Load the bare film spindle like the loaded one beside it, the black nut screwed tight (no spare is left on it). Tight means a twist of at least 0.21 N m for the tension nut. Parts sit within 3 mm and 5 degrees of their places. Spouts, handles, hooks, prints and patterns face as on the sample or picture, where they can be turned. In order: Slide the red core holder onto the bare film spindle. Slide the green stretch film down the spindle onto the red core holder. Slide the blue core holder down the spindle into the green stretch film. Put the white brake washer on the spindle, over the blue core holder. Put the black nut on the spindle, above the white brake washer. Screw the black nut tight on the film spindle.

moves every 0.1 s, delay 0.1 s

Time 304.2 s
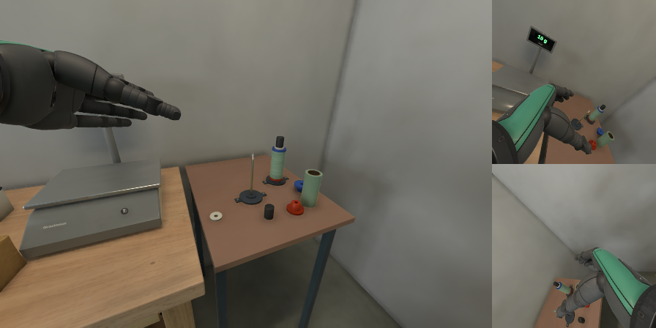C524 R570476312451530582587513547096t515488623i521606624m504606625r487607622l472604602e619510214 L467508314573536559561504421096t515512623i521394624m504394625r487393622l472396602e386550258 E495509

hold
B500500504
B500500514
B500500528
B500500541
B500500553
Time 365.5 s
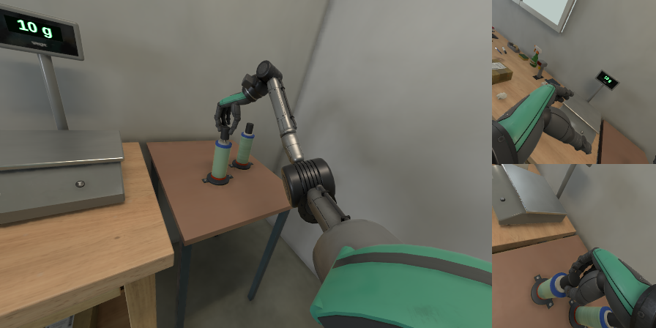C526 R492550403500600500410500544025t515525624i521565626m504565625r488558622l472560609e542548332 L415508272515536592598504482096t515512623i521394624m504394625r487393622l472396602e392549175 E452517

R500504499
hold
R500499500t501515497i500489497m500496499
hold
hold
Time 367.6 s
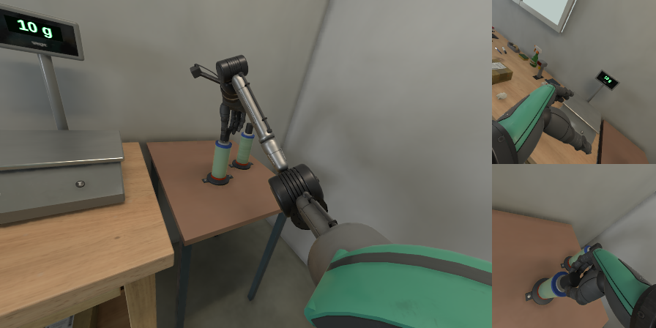C526 R492551403500600500519500598024t514526624i522565626m504565625r488558622l472560609e537553331 L415508272515536592598504482096t515512623i521394624m504394625r487393622l472396602e392549175 E452517

Rt501504499i500497499m500499499
Rt500499500i500501500m500501500r500501500l500501500
Rt500499500i500501500m500501500r500502500l500502500
Rt500498500i500501500m500502500r500503500l500503500
Rt500497500i500502500m500502500r500503500l500503500
Rt500495500i500506500m500506500r500507500l500507500
R499500500t501491500i499513499m500510500r500513500l500512501
R490501501t501487500i499515499m500514500r500519500l500517500
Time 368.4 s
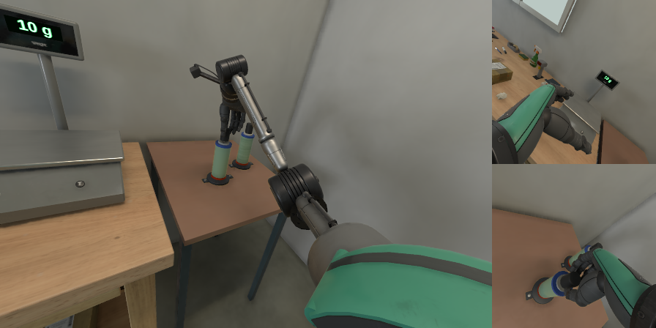C526 R492551403500600500519500598035t514521624i522571626m504571625r487564622l472566610e537553331 L415508272515536592598504482096t515512623i521394624m504394625r487393622l472396602e392549175 E452517

R480504502t501490500r500514500l500514500
R472505502i500505500r500511500l501510499
R469505499t500499500l501506499
R473503488501499500500
R483502478501498500500l500502500
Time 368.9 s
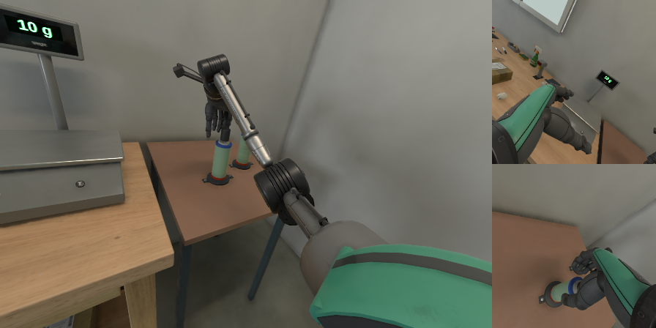C526 R480553403500600500519500598058t515510624i521584625m504583625r487584622l473584609e528551330 L415508272515536592598504482096t515512623i521394624m504394625r487393622l472396602e392549175 E452517

R503501483500497500500
R523500494499497500500
R539500499499497500500
R550500497500498500500l496496501e542510502
R546498491500499501500r498495500l496494502e541509500
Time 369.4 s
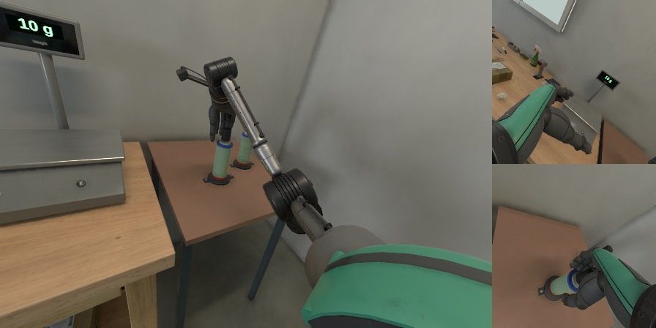C527 R487554398501600500511500599059t515510624i521584625m504585625r489589622l474588609e535556330 L415508272515536592598504482096t515512623i521394624m504394625r487393622l472396602e393549175 E452517

R534498492499499501500l498498500
R509499508499498500500i498491501m500497500l499500500
R484499524500497500500i499492500m500499500
R464500521500497499500i500498500
R454500506500497499500
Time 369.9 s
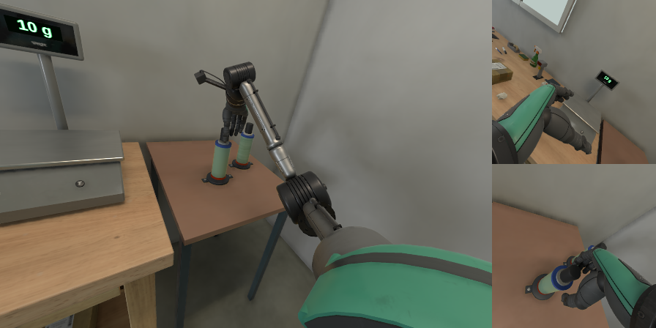C526 R493554402500600500507500600057t515510624i521582625m504583625r487584622l473586609e543557330 L415507272515536592598504482096t515512623i521394624m504394625r487393622l472396602e392549176 E452517

R459499485501497500500i500502500m500501500
R473499472501497501500
R498500481501497501500
R521500497500497500500
R539500505499498500500l497497501
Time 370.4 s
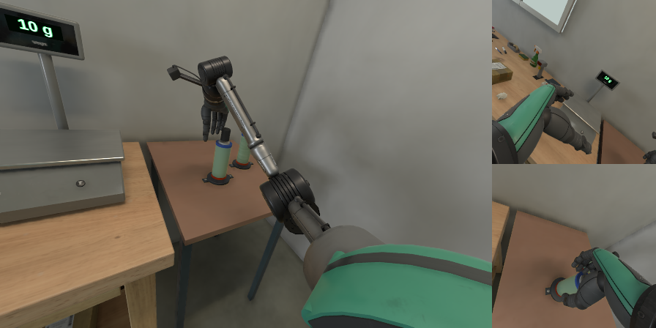C526 R480554396500600501500499600058t515510624i521583625m504584625r488584622l477589608e534557330 L415507272515536592598504482096t515512623i521394624m504394625r487393622l472396602e392549176 E452517

R549500504499499500500l496495502
R546499498500499500500l496494502
R535498497500499500500m499494500l499499500e530502497
R509498509500498500500i499491500m500496500
R482499521500497500500i499491500m500499500
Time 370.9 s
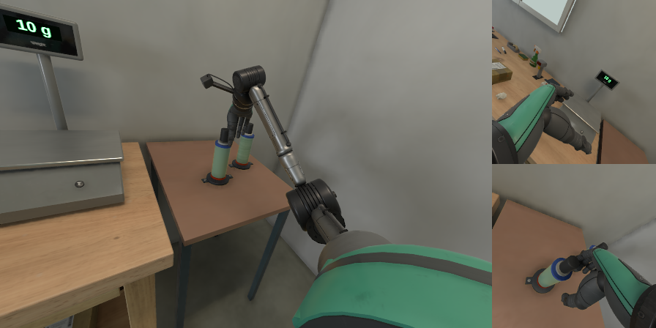C526 R498554397500600501495500600060t515510624i521587625m504584625r487584622l472585609e549560329 L415508272515536592598504482096t515512623i521394624m504394625r487393622l472396602e392549175 E452517

R461501516499497500500i500498500
R453501501500497500500
R462500480501497500500
R478498468501497500500i500501500
R501499481500497500500
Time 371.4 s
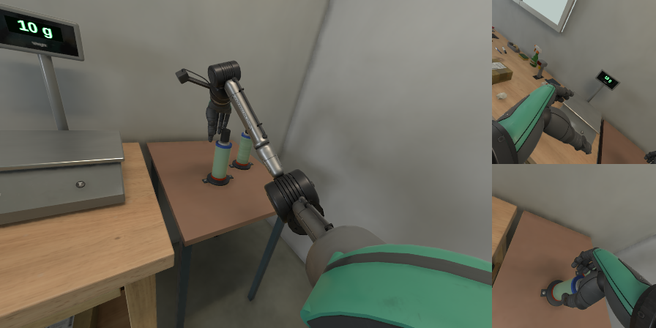C526 R480555397500600500489500599058t515510624i521582625m504583625r487584622l472586609e536557330 L415508272515536592598504482096t515512623i521394624m504394625r487393622l472396602e392549175 E452517

R522500500500497500500
R538500510500498500500
R548500511499499500500l496496502
R546499504499499501500l496495502
R535498501500499501500l498499501
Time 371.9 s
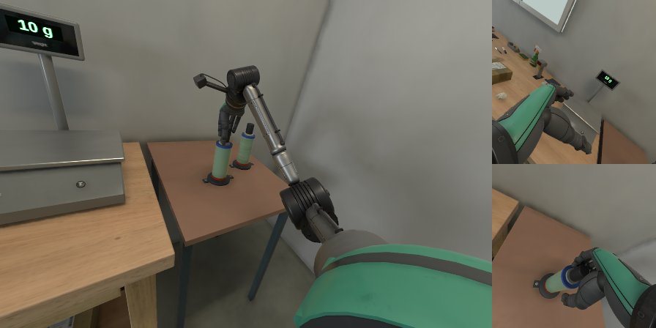C526 R493555397500600500482500598062t515510624i522587625m505589626r487585622l473586609e545560329 L415508272515536592598504482096t515512623i521394624m504394625r487393622l472396602e392549175 E452517

R508498510500498500500i498492501m500496500l499500500
R480499519500497500500i499491501m500499500
R460500510500497499500
R454501494500497500500i500499500
R465500475500497500500i500501500
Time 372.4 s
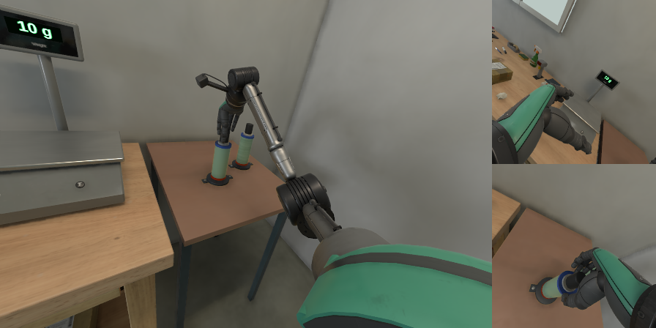C526 R487555401500600500477500597057t515510624i521582626m504583625r487584622l472586609e543558330 L415508272515536592598504482096t515512623i521394624m504394625r487393622l472396602e392549175 E452517

R482499466500497500500e501509498
R504499481501497500500
R522500503500497500500
R536500515499498500500
R546499517499499501500l496496501
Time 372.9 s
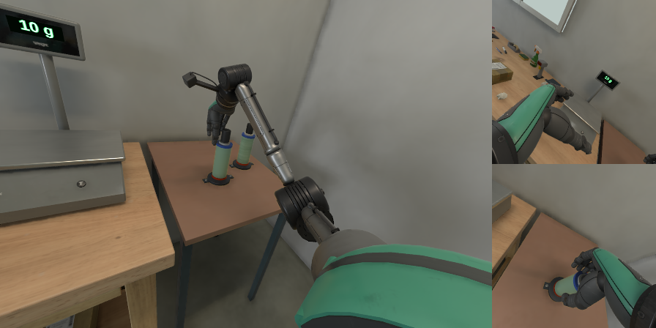C526 R485555394501600500470500596058t515510624i521583626m504583625r488585622l477591608e543560329 L415508272515536592598504482096t515512623i521394624m504394625r487393622l472396602e393549175 E452517

R546499511500499501500l496494502
R536498507500499500500r500496500l499499500
R508499511500498500500i499492500m500495499r500499500
R478499515500497500500i499491500m500499500
R458500505500497500500
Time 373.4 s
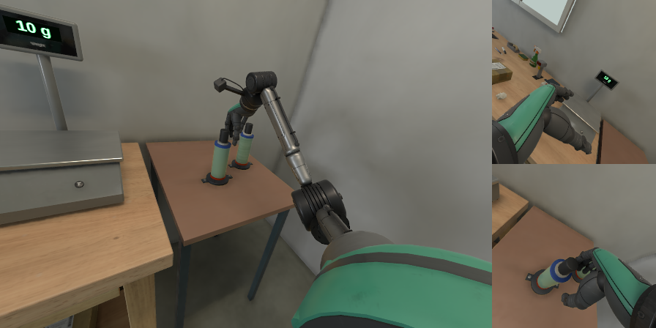C526 R497555401500600500466500594058t515510624i521584626m504583625r487583622l472585609e551559329 L415508272515536592598505482096t515512623i521394624m504394625r487393622l472396602e391549175 E452517

R455500488500498500500i500500499
R469500470501497500500i500501500
R488499463501497500500
R507499482500497500500i500501500
R521499506499497500500
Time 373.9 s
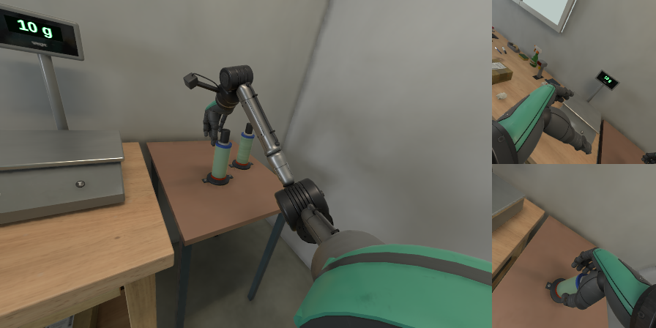C526 R482555391500600501461499592058t515510624i521583625m504583625r487583622l473587609e543561329 L415508272515536592598504482096t515512623i521394624m504394625r487393622l472396602e392549175 E452517

R534500520499497500500
R544500524500499500500
R544499517500499501500l496495502
R534498511500498501500l499499501
R506499512500498500500m500496499
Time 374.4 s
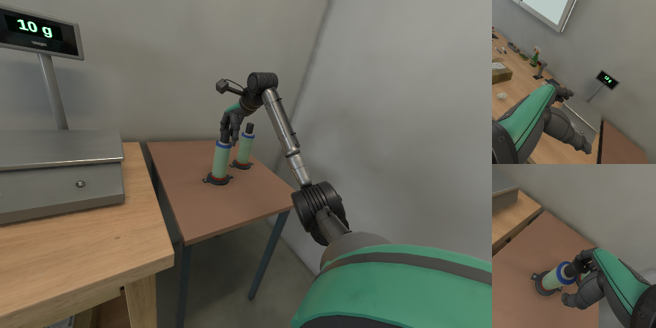C526 R497555398500600500455500589063t515510624i522590625m504587626r487584622l473586609e552560328 L415508272515536592598504482096t515512623i521394624m504394625r487393622l472396602e392549175 E452517

R476499512500498500500i499491501m500499500
R458500499500498500500
R457500485500497499500i500499500
R475499486501498500500i500501500
R493499494
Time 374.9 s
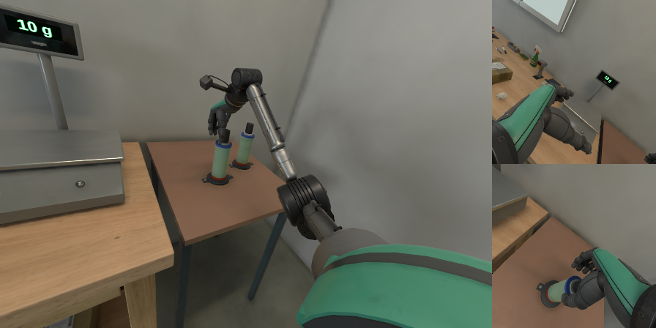C526 R484555398501600500450501587057t515510624i521582625m504583625r487584622l472586610e543558330 L415508272515536592598504482096t515512623i521394624m504394625r487393622l472396602e392549175 E452517

hold
hold
hold
hold
R501499480500497500500
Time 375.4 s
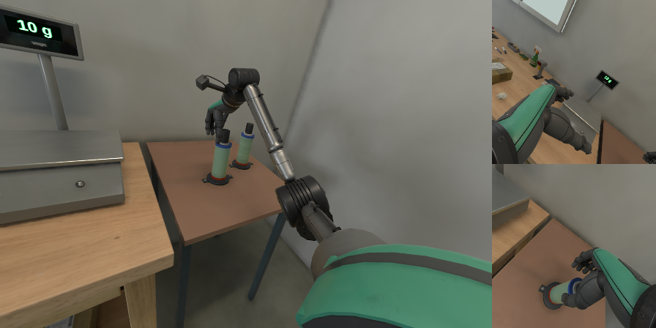C526 R483555398500600500450500587058t515510624i521583626m504583626r487584622l472586610e542559330 L415508272515536592598504482096t515512623i521394624m504394625r487393622l472396602e392549175 E452517

R503500464500494500500e519511497
R511500481500493500500
R521499508499493500500
R530499525499493500500l498499500
R538499531500494500500
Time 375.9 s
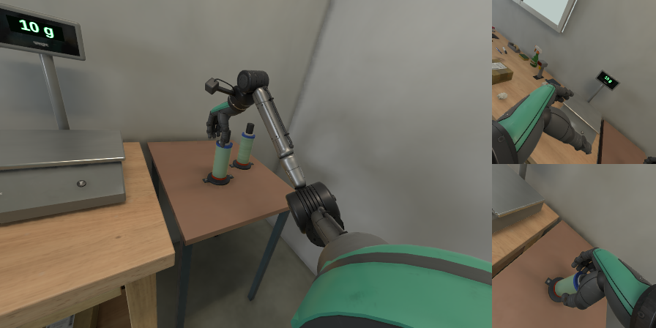C526 R488555392500600500440500580058t515510624i521583626m504583626r488585622l477590608e550561329 L415508272515536592598504482096t515512623i521394624m504394625r487393622l472396602e393549176 E452517

R539499526500495500500l496496501
R530499519500495500500l499499500
R503499513500494500500i499493500
R474499505500493500500i499491500
R461500487500493500500
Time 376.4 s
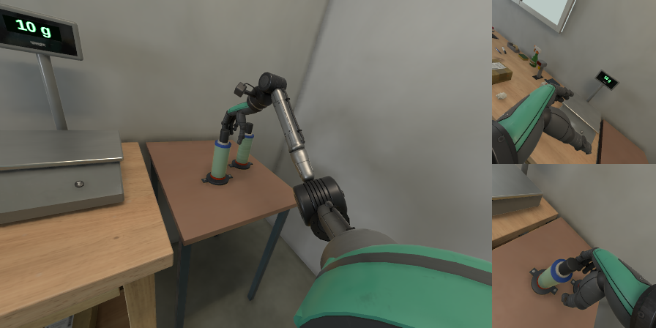C526 R497555403500600500430500572058t515510624i521584625m504583626r487584622l472586609e551557330 L415507272515536592598505482096t515512623i521394624m504394625r487393622l472396602e392549175 E452517

R465500468501493500500i500499500
R487499458501493500500i500501500
R508499461500493500500
R517499486499493500500i500501500
R517500515499493500500
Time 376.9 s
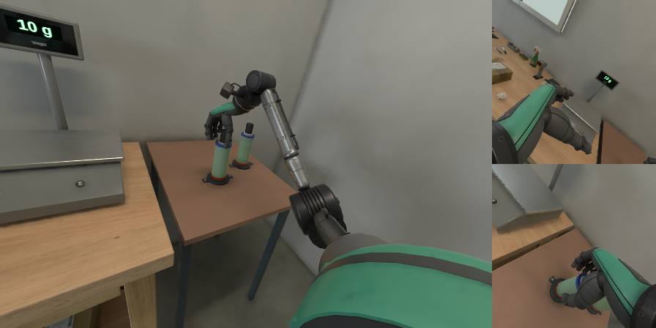C526 R489555387500600501421500562057t515510624i521582625m504583626r487584622l473586609e551562329 L415507272515536592598504482096t515512623i521394624m504394625r487393622l472396602e392549176 E452517

R520500534499493500500
R526500541499494500500
R529499537500495501500l497497501
R524499528501495501500l499499500
R503499515501494500500
